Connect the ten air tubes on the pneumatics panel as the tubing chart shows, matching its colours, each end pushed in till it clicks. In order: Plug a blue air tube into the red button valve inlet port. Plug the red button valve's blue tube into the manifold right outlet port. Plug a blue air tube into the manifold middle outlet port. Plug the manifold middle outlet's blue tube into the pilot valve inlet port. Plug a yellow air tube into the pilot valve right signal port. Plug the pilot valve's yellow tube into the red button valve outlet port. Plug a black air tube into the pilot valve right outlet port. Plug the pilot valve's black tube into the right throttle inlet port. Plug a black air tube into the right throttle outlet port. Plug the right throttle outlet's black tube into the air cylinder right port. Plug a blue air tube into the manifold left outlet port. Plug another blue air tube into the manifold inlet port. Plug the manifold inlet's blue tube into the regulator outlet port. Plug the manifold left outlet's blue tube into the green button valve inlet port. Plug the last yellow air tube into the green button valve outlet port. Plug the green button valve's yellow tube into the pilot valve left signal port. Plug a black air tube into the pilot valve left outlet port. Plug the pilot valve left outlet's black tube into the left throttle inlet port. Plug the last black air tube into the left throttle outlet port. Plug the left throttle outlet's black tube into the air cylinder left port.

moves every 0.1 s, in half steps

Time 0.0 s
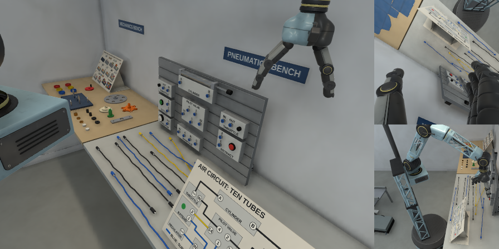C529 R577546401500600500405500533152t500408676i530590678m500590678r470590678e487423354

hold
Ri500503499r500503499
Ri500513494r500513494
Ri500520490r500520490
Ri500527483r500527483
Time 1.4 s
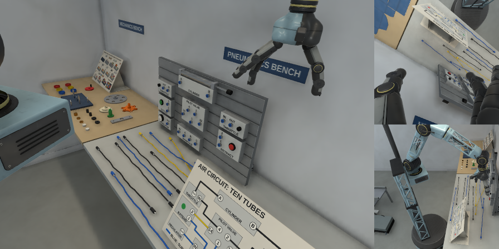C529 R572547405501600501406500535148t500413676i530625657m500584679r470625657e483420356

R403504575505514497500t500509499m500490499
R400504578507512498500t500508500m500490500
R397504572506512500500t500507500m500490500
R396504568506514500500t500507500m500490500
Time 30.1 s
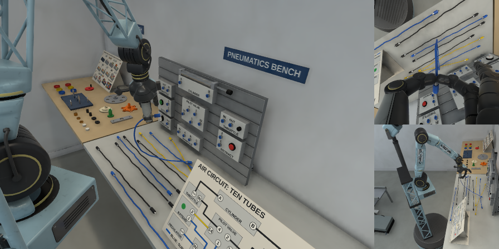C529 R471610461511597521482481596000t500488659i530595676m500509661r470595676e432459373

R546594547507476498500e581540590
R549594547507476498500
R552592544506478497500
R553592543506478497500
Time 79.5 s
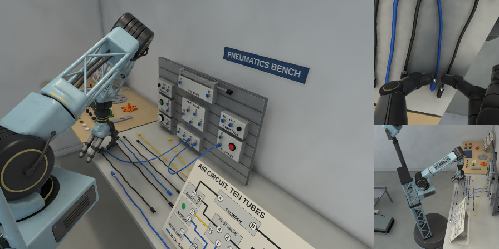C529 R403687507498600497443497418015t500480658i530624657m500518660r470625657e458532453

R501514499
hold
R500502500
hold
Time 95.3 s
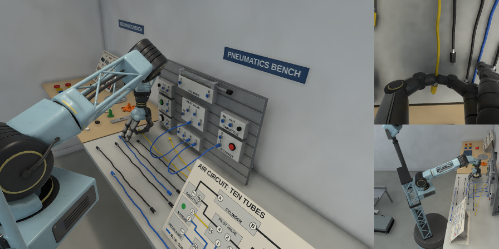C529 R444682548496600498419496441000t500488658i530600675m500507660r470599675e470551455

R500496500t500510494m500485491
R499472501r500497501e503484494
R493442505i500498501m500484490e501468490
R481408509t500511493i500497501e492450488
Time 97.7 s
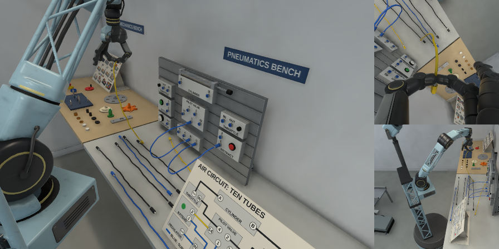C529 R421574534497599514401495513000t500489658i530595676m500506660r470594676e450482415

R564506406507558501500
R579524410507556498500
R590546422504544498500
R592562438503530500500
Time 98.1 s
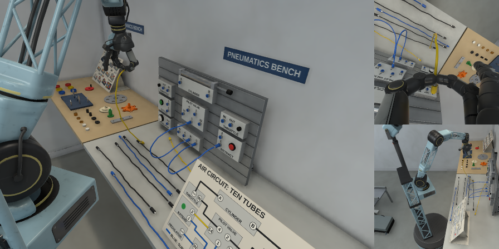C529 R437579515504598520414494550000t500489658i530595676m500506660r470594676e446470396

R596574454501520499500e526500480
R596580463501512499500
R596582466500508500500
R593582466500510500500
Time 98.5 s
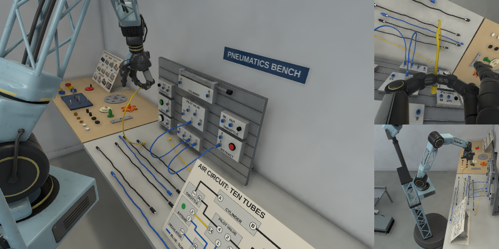C529 R458597507506598520420493560000t500489658i530595676m500506660r470594676e453471393

R593582466501510499500
R593582466501510499500
R595582467501510496500
R593584466500510497500
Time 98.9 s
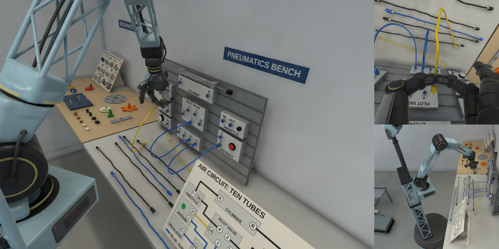C529 R476613500508598520425493565000t500489658i530595676m500506660r470594676e462476396

R593582466501510499500
R596582469503510497500
R595582476503508497500
R589576486501508499500
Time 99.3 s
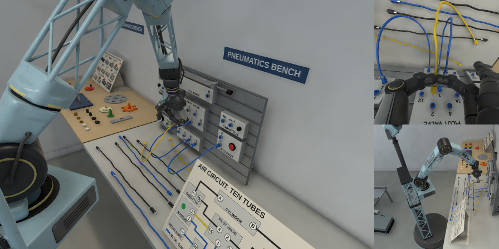C529 R499633493511597520430493571000t500489658i530595676m500506660r470594676e474485399

R568556497
R538532505
R515512508
R504504504e504504504
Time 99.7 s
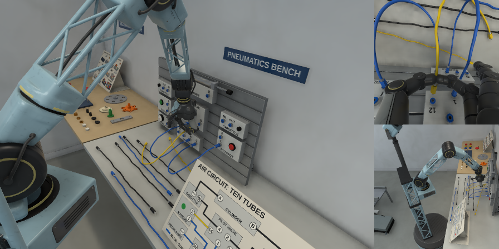C529 R510642493511597520432493573000t500489658i530595676m500506660r470594676e481491403

Re501502501
R501500501
R499500501501500499500
hold
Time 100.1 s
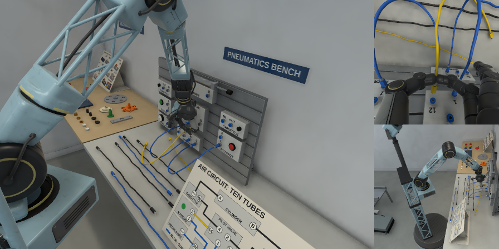C529 R510642494512597521432493573000t500489658i530595676m500506660r470594676e481491403

hold
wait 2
R500498500
R503496503
R506494505
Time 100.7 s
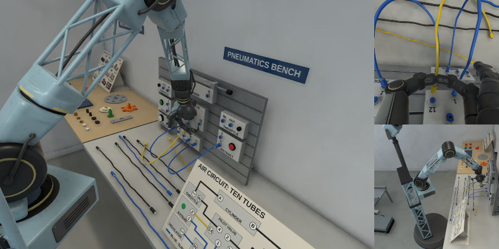C529 R510642494512597521432493573000t500489658i530595676m500506660r470594676e481491403

R507494507
R507494507
R507494507
R507496507
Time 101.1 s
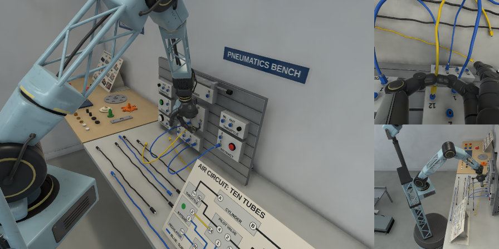C529 R512640495512597521432493573000t500489658i530595676m500506660r470594676e481492403

R507500507
R507502507
R507504507
R507504507
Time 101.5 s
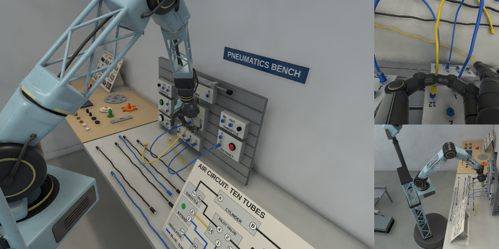C529 R513641497512597521432493573000t500489658i530595676m500506660r470594676e482493403

R507504507
R507502507
R507502507
R507502507t500514491i500498501m500479486r500499501
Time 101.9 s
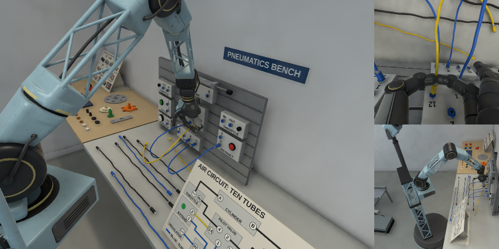C529 R515641498512597521432493573000t500489658i530595676m500506660r470594676e483494404

R500500500r500499500
Rt500515490i500499500m500477484
hold
Rr500501500
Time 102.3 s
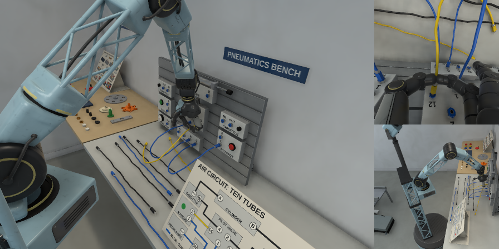C529 R515641498512597521432493573000t500489658i530593677m500506660r470593677e483494404

Ri500501500
Rr500501500
hold
R503496500t500512492i500495502m500482488r500495502
R506490500t500508495m500487492
R510490504t500509495i500498501m500486492r500498501
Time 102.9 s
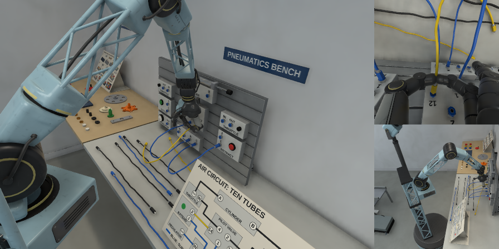C529 R515641498512597521432493573000t500489658i530591678m500507660r470591678e483494404

R515492508t500511493i500502499m500483489r500502499
R516494509i500504498r500504498
R516492509t500508495i500506497m500487492r500507497
R516492509t500506496i500510495m500490494r500510495
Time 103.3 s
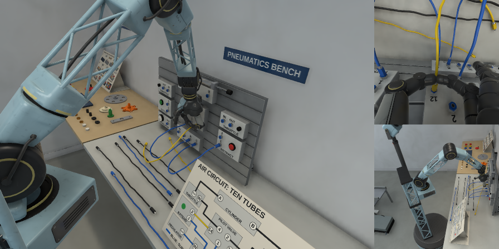C529 R517639499512597521432493573000t500488658i530594676m500507660r470595676e484494403

R513494509t500504497i500512494m500493496r500512494
R512496511t500503498i500513493m500494497r500513493
R512500511t500504498i500512493r500511493
R513502509i500509494r500509494
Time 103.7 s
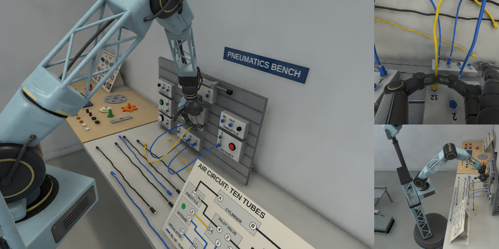C529 R517639499512597521432493573000t500487659i530609668m500508661r470609668e485495403

Ri500506496r500506496
Ri500504497r500504497
hold
hold
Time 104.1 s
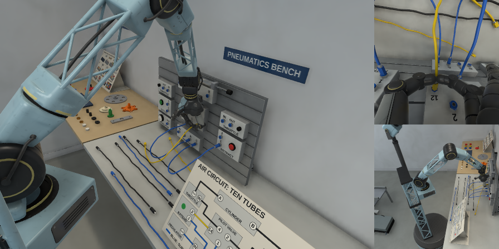C529 R517639499512597521432493573000t500487658i530616664m500509661r470615664e485495403

R504500504t500504498i500501499m500494497r500502499
R500500500t500500498i500504497m500499498r500504497
R500500500t500495499i500507494m500506499r500507495
Rt500493499i500508494m500508499r500507494
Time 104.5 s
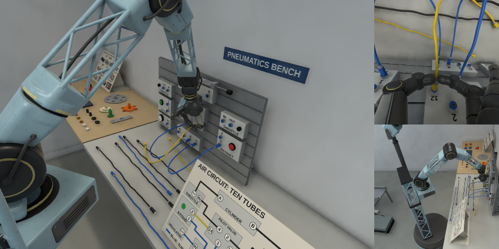C529 R517639499512597521432493573004t500485658i530621660m500512660r470622659e484494403

Rt500493500m500508500
Rt500496500m500505500
Rm500502500r500504496
Rr500503497
hold
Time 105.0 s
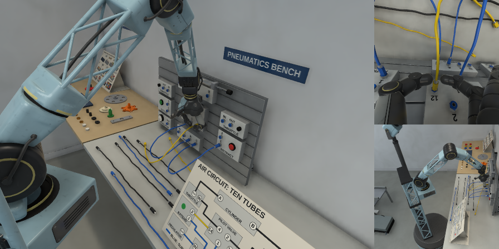C529 R517639499512597521432493573015t500480657i530625657m500518660r470620661e484494403

hold
Rr500503497
R499496499
R488476495r500503497
R473458494499496501500r500503497
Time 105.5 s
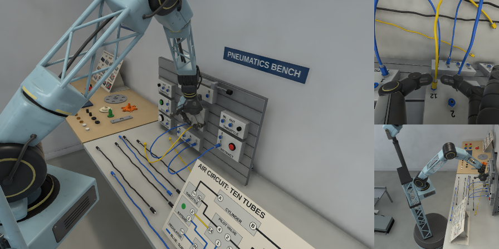C529 R515636498512597521431493572016t500479658i530625657m500518660r470619662e483493402

R441452511494486503500r500503497
R415462534493478505500r500503497
R402482557490470505500r500503497
R398502564489464506500
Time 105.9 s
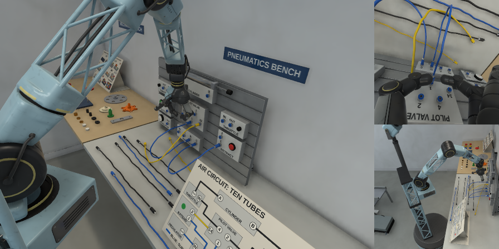C529 R497629507506598517419495559016t500479658i530625657m500518660r470616665e479491403

R401524564489456506500r500505496
R404540558487450505500r500506495
R406556550489450503500r500506495e513566566
R411572541490454502500r500505496
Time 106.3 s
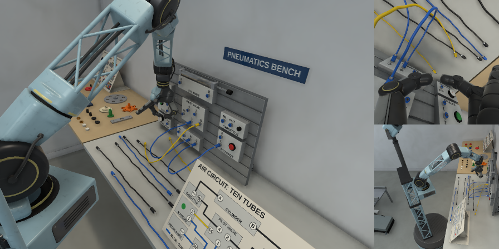C529 R478637517498600509405496530016t500479658i530625657m500518660r470619662e481502417

R421582533493460502500r500505496
R422588532493464502500r500505496
R425592529494468500500
R432590527494472500500
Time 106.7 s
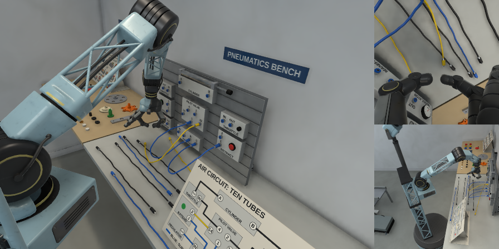C529 R459659525496600501400496500016t500479658i530625657m500518660r470624658e479518432

R448566518496478499500
R468538511499486499500
R486516506
R496506502
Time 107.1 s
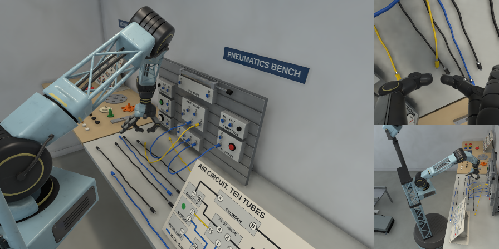C529 R453667528496600499400496491016t500479658i530625657m500518660r470625657e476526440

hold
R499500499500498500500
hold
R500500500500500500500
hold
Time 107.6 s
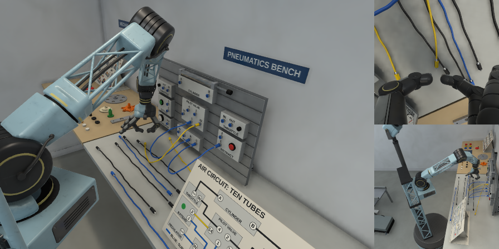C529 R453667528496600499400496491016t500479658i530625657m500518660r470625657e476526440

hold
R500520492500498500500
R501542482
R500560473500496500500e514526505
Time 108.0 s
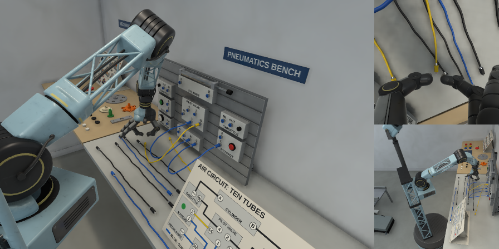C529 R453673525497600499401496490016t500479658i530625657m500518660r470625657e477528441

R499564469503494500500
R500562470501494501500
R499552480500496500500
R501536490
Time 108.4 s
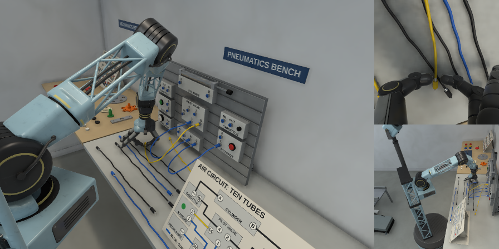C529 R453685520496600499401496486016t500479658i530625657m500518660r470625657e479534443

R498520496
R500506500
hold
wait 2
R503500500
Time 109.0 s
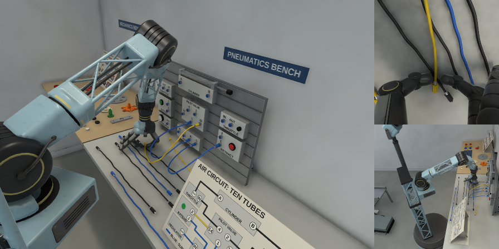C529 R453687520497600499401497486016t500479658i530625657m500518660r470625657e478535444

R506500497t500502500m500499500
Rt500505500m500495500
hold
Rt500504500m500495500
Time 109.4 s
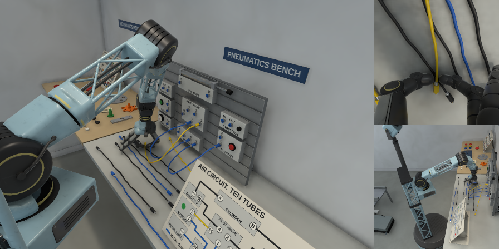C529 R454687519497600499401496486009t500483658i530625657m500515660r470625657e479535443

Rt500503500m500495500
Rt500503500m500495500
Rt500504500m500495500
Rt500504500m500495500
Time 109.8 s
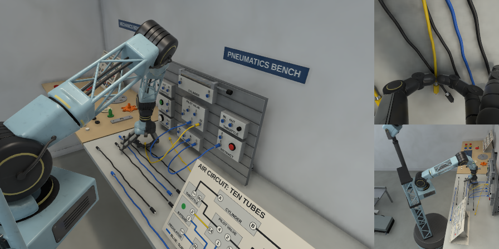C529 R454687519497600499401497486000t500486658i530625657m500510660r470625657e479535443

R501498501t500504500m500495500
R500490500t500500499m500499499
R500482500t500507496i500498501m500488493r500497503
R500472500t500513491i500495504m500479485r500493506
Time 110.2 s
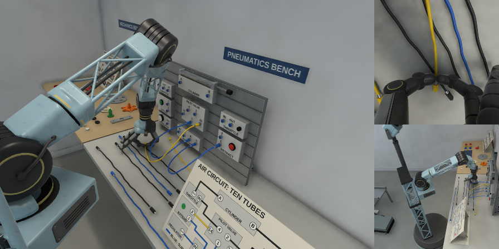C529 R454685519497600499401497486000t500487659i530624658m500509661r470624657e479534443

R500468500t500518488i500492507m500472480r500493506
R500478500i500493506m500473480r500492506
Ri500494504r500492506
Ri500495504r500492506
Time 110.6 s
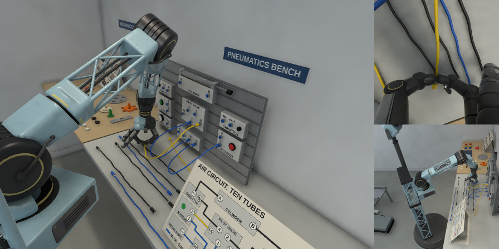C529 R454681519497600500401497486000t500487659i530613667m500508661r470616664e479531441

Rr500492505
R500498500i500500499r500492505
Ri500499500r500493504
Ri500497502r500493504
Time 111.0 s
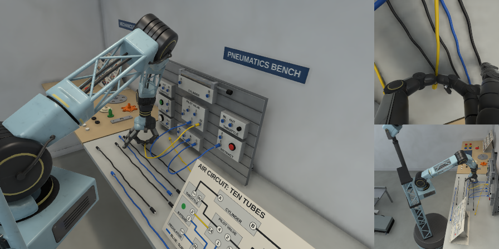C529 R454681520497600499401497486000t500487659i530607670m500508661r470605671e479531441

R501496499i500493504r500494503
R503474497i500494503r500495502
R507446493501502501500i500497502r500496502
R519412479504506501500i500497501r500496502
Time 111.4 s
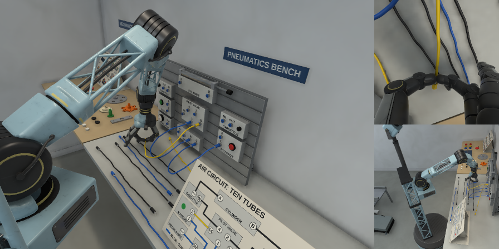C529 R454677519497600500401497486000t500487659i530601674m500508661r470598675e479526438

R532388464507508501500
R542378454509510502500i500498501r500497501e523406407
R548382447509514502500i500497501e523410397
R555390445509516502500i500496501e515414395
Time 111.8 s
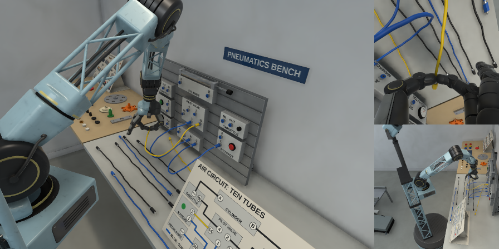C529 R463650510496600507400497494000t500487659i530599675m500508661r470594677e483506419

R559396441510518504500i500497501
R572412433511526502500i500498501
R590432425510536501500
R598460422510544501500
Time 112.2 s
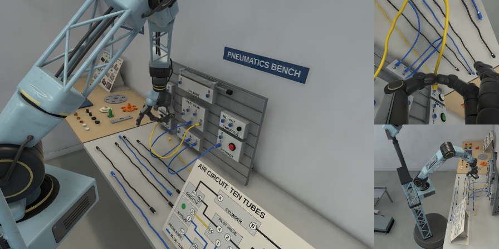C529 R479631495498599517401496514000t500487659i530595676m500508661r470594676e482488396

R604484421511548499500
R610500421511552497500
R610510421510552495500
R608518423511550494500
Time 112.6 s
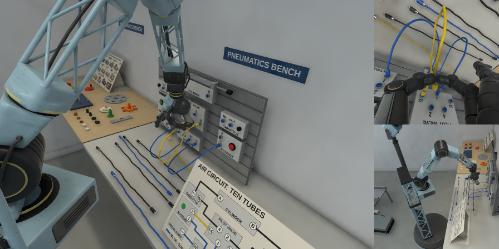C529 R502630478507597524413494549000t500487659i530594676m500508661r470594676e479480383

R607522427514546491500
R594526442514534488500e485492508
R579532458514524488500e494504522
R572536468512518487500e489508542
